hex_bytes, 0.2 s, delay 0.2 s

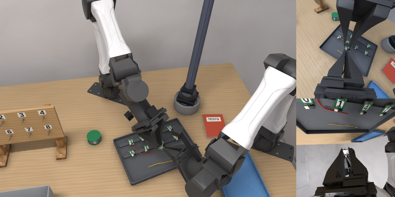R 27 701 491, 56 62 -54, 69 1 72, 17. L 54 681 459, -59 60 54, 69 2 73, 5. Camera 795, 0 71 70, 100 0 0

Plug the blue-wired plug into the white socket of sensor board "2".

800800800800800800E8D7FF80080A807802808F39
